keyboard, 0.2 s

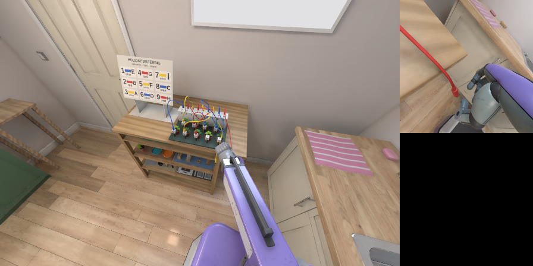R 228 807 429, -4 100 -3, 100 4 -2, 9, tips 18 29 104, 18 67 105, 6 37 87, -8 32 78, -18 32 70. Base. Head 25 48. Camera 1678, 0 74 67, 100 0 0

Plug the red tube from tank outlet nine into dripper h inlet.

> f4 w6 j1
